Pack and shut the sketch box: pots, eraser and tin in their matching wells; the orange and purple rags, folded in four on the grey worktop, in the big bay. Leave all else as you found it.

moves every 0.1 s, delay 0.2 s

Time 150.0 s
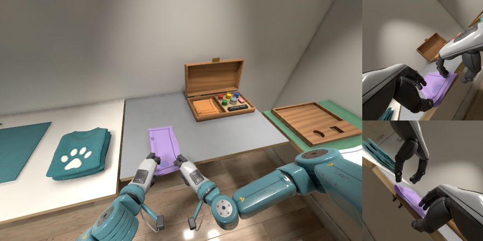C543 R499626314462572558461430560036t515521624i521572625m504572626e593582290 L476617308508583556491556418036t515479624i522428625m504427625e414606214 E486543

R500501500503499502500 L501520501515501499500
R500500500 L501512501509501499500
L500505501
L500501501501500500500
hold
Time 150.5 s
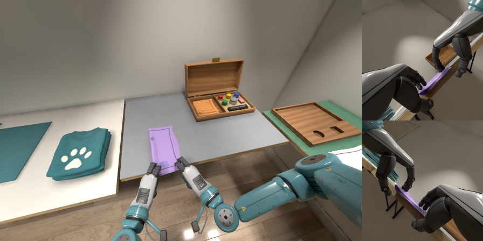C543 R499627315456565562463424553036t515521624i521572625m504572626e593583289 L476627309510565576492576436036t515479624i522428625m504427625e418608205 E486543

hold
R500498503499500499500t500505500i500495500m500495500 L502498504499500500500t500496500i499504500m500505500
R500497507498500499500 L505497508498500500500
R499497508498500499500t500505500i500495500m500494500 L504496510497499500500t500496500i500504500m500505500
R497497507498500498500t500504500i500494500m500494500 L502496509497500501500t500496500i500504500m500505500
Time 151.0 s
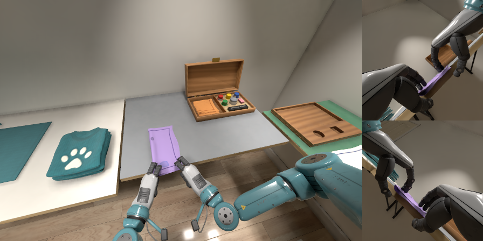C543 R499626316457566561462425554029t515525624i521568626m504569626e593582290 L478626311510566575492576435030t515476624i521431625m504431625e419608207 E486543

R497496505498500498500t500504500i500495500m500494500 L501496505497500501500i500504500m500505500
R499496502497500498500t500504500i500494500m500494500 L501497501497500500500t500497500i500505500m500505500
Rt500504500i500494500m500494500 L500497499497500500500t500496500i500505500m500506500
R501498499498500499500t500504500i500494500m500494500 L500498499497500501500i500505500m500506500
R500498498497500498500t500504500i500494500m500494500 L500498499497500501500t500496500i500505500m500506500
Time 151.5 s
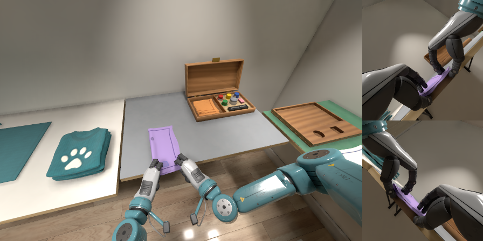C543 R498625318459570559460428557014t515531624i521560626m504560626e593580292 L478625313509570571492572431018t515471624i521437625m504438626e419608210 E486543

R500497499497500498500t500504500i500494500m500494500 L500498499497500500500t500496500i500505500m500506500
R501498499498500498500t500505500i500494499m500494499 L499498498497500500500t500496500i500505500m500506500
R501499499498500498500t500505500i500493499m500493499 L499498499497500500500t500496500i500505500m500506499
R501499500498500499500t500505500i500493499m500493499 L500498500t500496500i500505500m500506499
R500499500t500506499 L501499500499500500500t500496500i500506500m500506500
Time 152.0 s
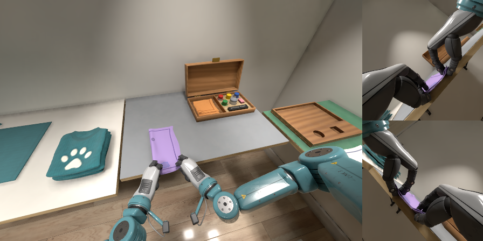C543 R499624317461573556458432560002t516535625i521553626m504553626e594579292 L478624312509574567491568427004t515465624i521445626m504448626e418608212 E486543

Rt500504499i500496499m500497499 L500499500499500501500t500495500i500506499
R500501500t501514496i499490497m501494497 L500500500t500494500i500507498
Rt502523491i498484493m501491495
Rt503530487i497480491m501488493 Lt501487496i499509497m501505497
Lt502477491i498516493m501509495
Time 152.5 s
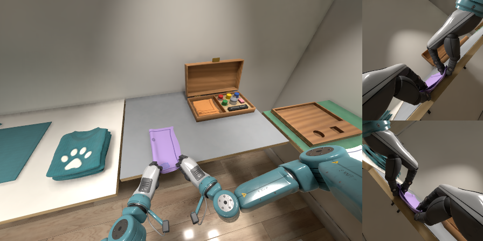C543 R498623317461574555458433561000t516537625i524551626m504551627e594578292 L478623312508575566491567426000t515464626i522448626m504451627e418608212 E486543

R501503499499500499500 Lt503470486i497521490m501511493
Ri496480491
Rt504527488 Lt503471487
hold
hold
R501500502497501499500 L499499503498500499500
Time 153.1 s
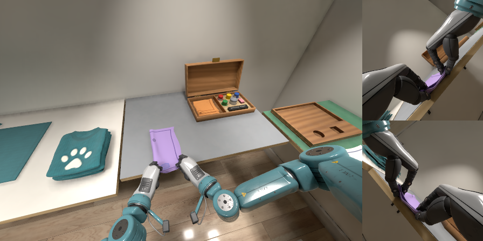C543 R498623317461574555457433561000t515539625i522550626m503550626e594578293 L478623312508574566491567426000t515463625i521449626m504452626e418608212 E486543

R500495507494501498500 L498495506495500499500
R497485516488500496500 L496486513489500498500
R494473526482500494500t503527489i497482492m502490495e500464524 L494477521483500497500
R491468533477500493500t503524490i497484492m501492496e495453529 L492471529479500496500t502475490i498517493m501508496
R491469534475500492500t503525490i497483492e492450528 L494474529475501495500t502474489i498518492m501509495
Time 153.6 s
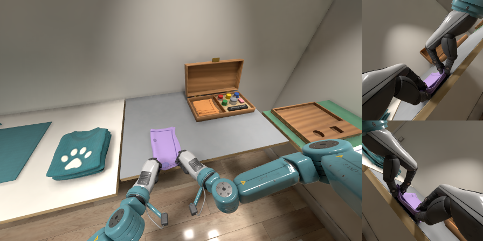C543 R497617323466584542454446571000t515539625i522550625m505548625e594570298 L477618317511583554493555417000t515463625i521450626m504452626e415606223 E486543

R490474536475499492500t503526489i497482492e487453524 L494476531475501495500t503473489
R488483545478499494500t503527488i497481491m502492495e481460521 L491482539478501496500t503472488i499519491
R486494552482500496500t503528488e474470518 L489490546481501496500t503471488m497510495
R486506552486501497500i497480490m502492495e469482515 L488502548484500496500t503470487
R488514546490501498500 L488511545488500497500m497510494
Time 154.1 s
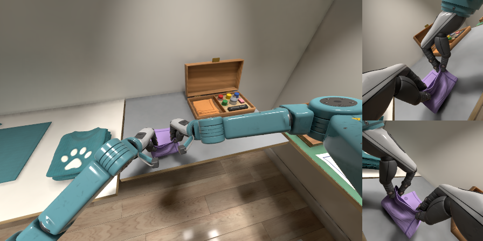C543 R491607344477597504449484585000t515540624i521550626m505547625e586548310 L472608335518597517495518402000t515463625i520450626m508452626e416593253 E486543

R490517537493500499500 L490516538493500498500
R492518530496500499500 L492516531496500498500
R494519527498500499500 L493516527498499499500
R495518524499500499500 L494516524499499500500
R496514519 L495513518
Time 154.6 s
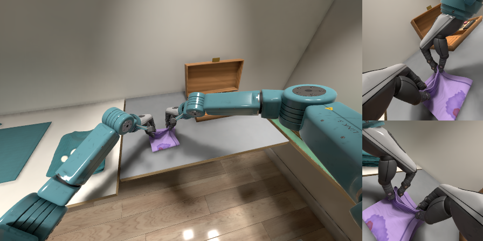C543 R486615363479597492449496586000t516540624i522551626m506549626e571548314 L467615354522597503495504400000t515463625i520450626m508452626e422584265 E486543

R497509513499501500500t502525489i496480491 L497509511500500500500
R498505506t501517493i497485493m499492496 L498504505t503472488
Rt500513495i497488495m498494497 Lt502480492i499514494m497507496
L500500500t501485495i500511496m497506497
hold
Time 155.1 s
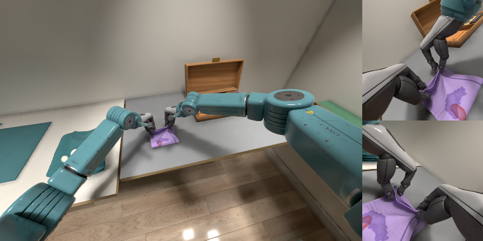C543 R484619369479597491450497586000t515540624i519552626m505548626e565551315 L466619359522598502495503400000t515463625i519449626m507452626e425582268 E486543

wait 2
Li498510496
Rt501508497i500493497m501500499 Lt501489496i498505498m500500498
Rt501495499i501506500m500512500 Lt500502499i500489502m500488501
Rt500484500i500517500m500520500 Lt500512499i500481501m500475502
Rt500482500i500518500m501518500 Lt500515500i500478500m500481501
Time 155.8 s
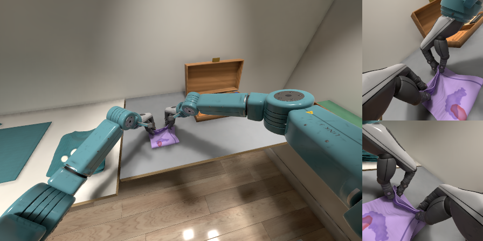C543 R484619369479597491450497586000t515539624i521553626m503549625e565551315 L466619359522598502496503400000t515464625i521450625m504451625e425582268 E486543

Ri500515499m501514500 Lt500513500i500484498m500488498
Ri500507499 Lt500506500i500492499m500495498
Rt500498500m500504500 Lm500497499
hold
hold
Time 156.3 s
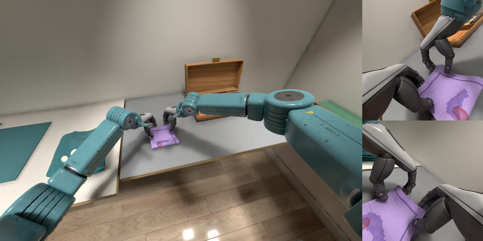C543 R484619369479597491450497586035t515522624i521572625m504571625e565551315 L466619359522598502496503400035t515479624i521428626m504428625e425582268 E486543

L500500501
R499499504503500500500 L499499505503500500500
R497497510507500501500 L498497510506500501500
R496492515510500503500 L497493514509500502500
R496485516511499503500e500496501 L497487516511500503500
R499480507507499501500 L498482509507500503500
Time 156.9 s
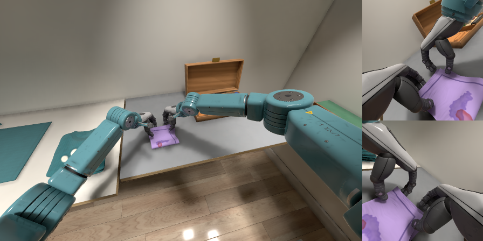C543 R483618372478598498450491586036t515521624i521573625m504572625e565551315 L465618362521597508495509400036t515479624i521428626m504428625e425582268 E486543

R502478494502499498500 L500478497502500502500
R509488476499499493500 L504486481497501504500
R513501460497498489500 L508499466493503508500
R516509452496497487500e518491498 L511509457490503510500
R517510451496497487500e513490499 L511510455490503510500
